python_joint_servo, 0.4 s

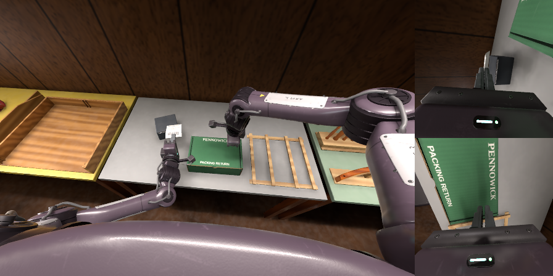R joints 86 19 -109 82 -64 -12 63, 540 -64 148, 20 0 -98, 98 1 20, 5. L joints 11 36 -68 92 64 -23 -55, 541 203 146, 97 16 -18, -17 -4 -98, 0. Torso joints 820. Base. Camera 128 7 760, 57 5 -82, 9 -100 0
right.servo_j([1.493, 0.326, -1.904, 1.435, -1.115, -0.215, 1.098])
right.gripper.move(0.005)
left.servo_j([0.190, 0.624, -1.186, 1.609, 1.115, -0.404, -0.956])
left.gripper.move(0.000)
torso.move(0.820)
base.move(0.000, 0.000, 0.000)

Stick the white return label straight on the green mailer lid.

right.servo_j([1.505, 0.307, -1.890, 1.326, -1.139, -0.120, 1.020])
right.gripper.move(0.000)
left.servo_j([0.111, 0.602, -1.307, 1.736, 1.151, -0.280, -1.092])
